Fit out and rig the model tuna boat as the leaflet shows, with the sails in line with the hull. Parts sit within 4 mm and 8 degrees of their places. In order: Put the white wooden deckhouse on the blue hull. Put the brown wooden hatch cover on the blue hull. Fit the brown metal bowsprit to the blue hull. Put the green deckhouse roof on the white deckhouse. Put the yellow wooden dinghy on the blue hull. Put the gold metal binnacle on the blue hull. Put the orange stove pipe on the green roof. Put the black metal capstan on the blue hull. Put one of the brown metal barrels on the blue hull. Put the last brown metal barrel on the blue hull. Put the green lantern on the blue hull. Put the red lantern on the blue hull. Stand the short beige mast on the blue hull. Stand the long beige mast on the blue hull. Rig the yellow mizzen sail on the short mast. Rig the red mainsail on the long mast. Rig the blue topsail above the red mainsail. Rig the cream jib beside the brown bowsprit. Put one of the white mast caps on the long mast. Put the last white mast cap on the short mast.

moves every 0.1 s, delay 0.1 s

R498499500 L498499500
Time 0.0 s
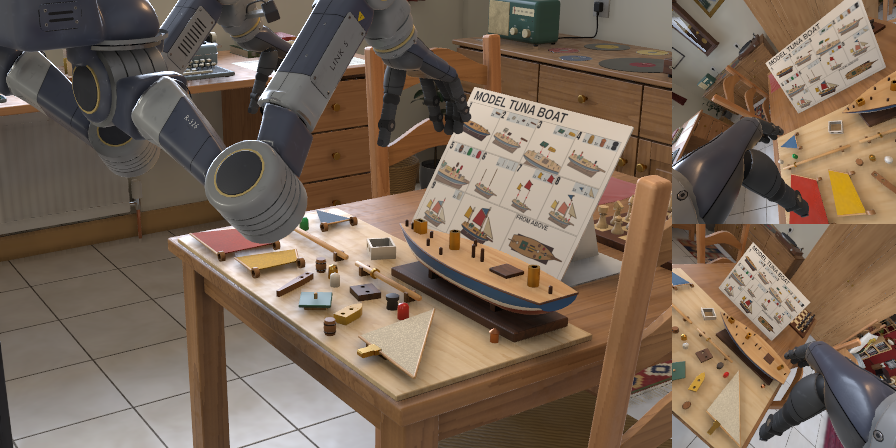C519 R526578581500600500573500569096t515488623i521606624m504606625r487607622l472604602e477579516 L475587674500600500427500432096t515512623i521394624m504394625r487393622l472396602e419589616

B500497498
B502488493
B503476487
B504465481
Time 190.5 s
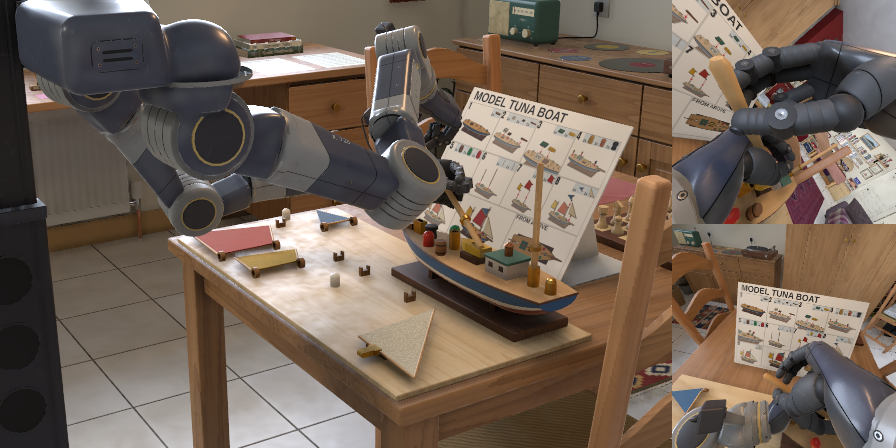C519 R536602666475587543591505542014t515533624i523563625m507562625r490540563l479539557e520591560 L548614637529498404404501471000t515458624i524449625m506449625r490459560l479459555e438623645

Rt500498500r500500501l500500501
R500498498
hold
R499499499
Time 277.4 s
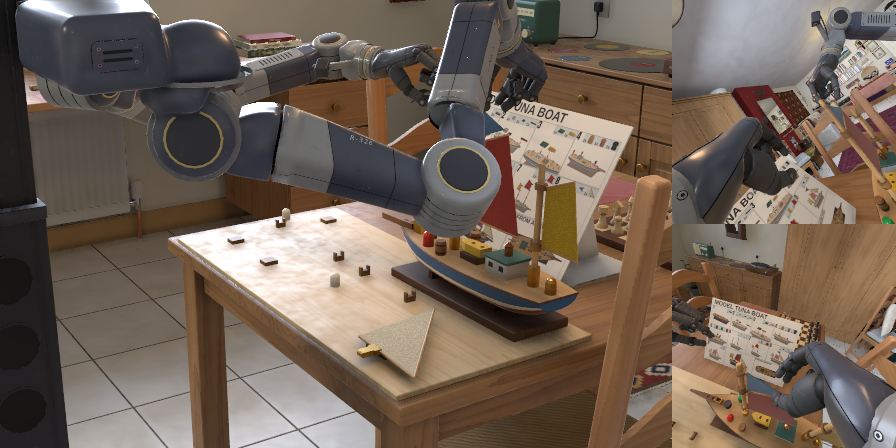C519 R559575618479589540585496552019t515530625i524564626m507564626r490541566l478539560e533581524 L544584671564564458446576535010t515471625i515435625m507457574r491459566l479461559e429592679

R486506480499504500500t500497500i500503500m500503500e497508485
R481517481498505500500e495515484
R479522481498505500500t500496499i500504499m500504499
R479521481498505500500t500498499i500502499m500502499
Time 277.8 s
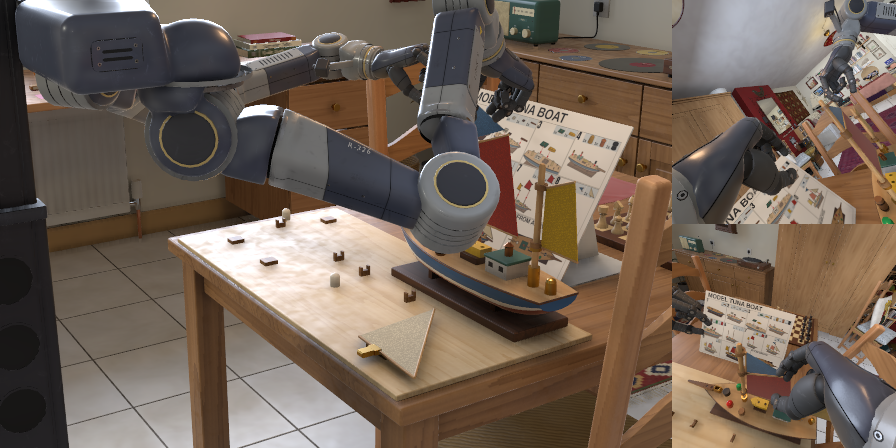C519 R553579610482590540588497547026t515526625i524567626m507567626r490541566l478539560e532584518 L544584671564564458446576535010t515471625i515435625m507457574r491459566l479461559e429592679

R479521481498506500500t500495500i500505500m500505500
R479521481498506500500
R479521481497505500500t500494500i500506500m500506500
R479521482497505500500t500497500i500503500m500503500e491514486
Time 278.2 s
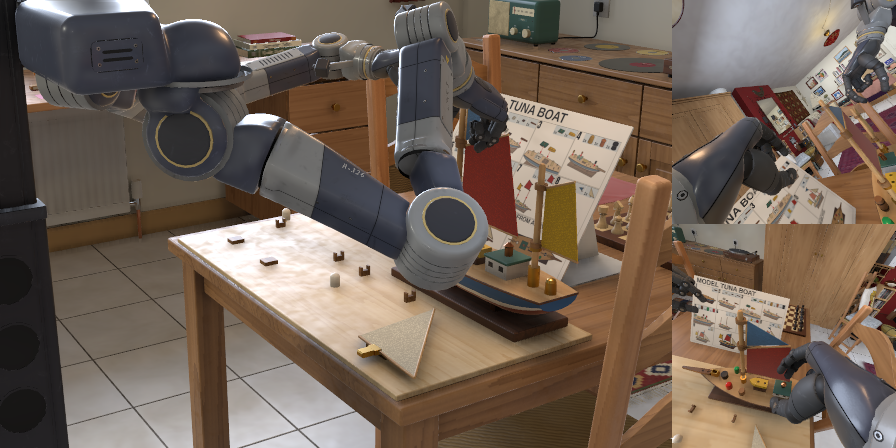C519 R544589602486591539592498539036t515522624i524572626m507572625r490541566l478539560e528592511 L544584671564564458446576535010t515471625i515435625m507457574r491459566l479461559e429592679

R479522482498505501500t500494500i500505500m500505500e490513486
R480522481498505501500t500497500i500503500
R481522482497506500500t501494500i500506500m500506500
R482523483497506500500t501497500i500503500m500503500
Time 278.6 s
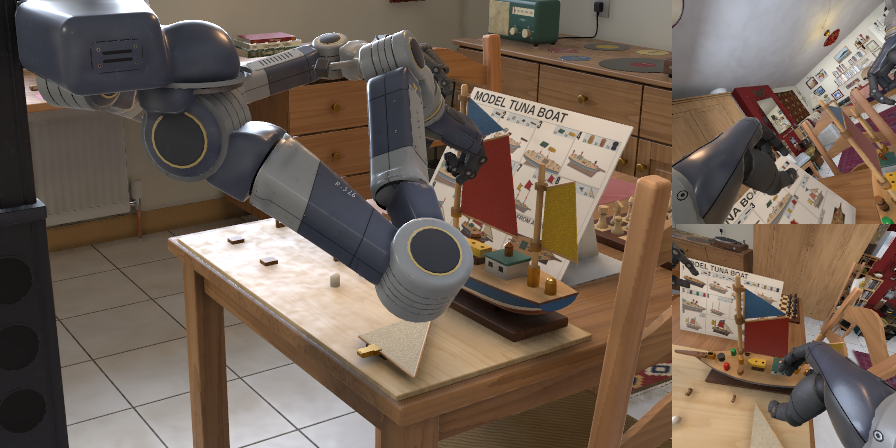C519 R536599594488592537595500531046t514516624i524577625m507578625r490541566l478539560e523599505 L544584671564565458446576535010t515471625i515435625m507457574r491459566l479461559e429592679

R483524483497507500500t500494500i500505500m500505500
R484525483497508500500t500497500i500503500
R486526484496508500500t500494500i500506500m500505500
R487527485496509500500t500497500i500503500e485513491
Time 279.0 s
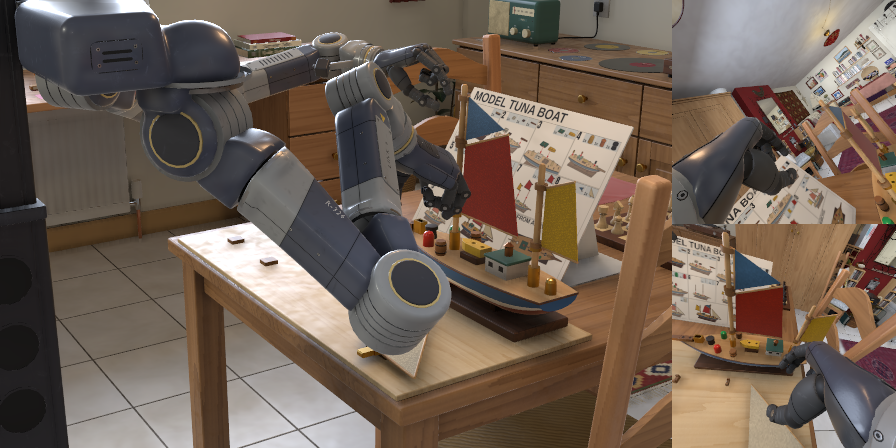C519 R529610586493594535598500520057t515511624i524583625m507583625r490541566l478539560e516607501 L544584671564565458446576535010t515471625i515435625m507457574r491459566l479461559e429592679

R488528486496509500500t500494500i500505500m499505500e485512491
R490529486496510500500t500496500e484513493
R491530486496511500500t500494500i500506500m500505500e484514494
R492530487496511500500i500504500e484512495
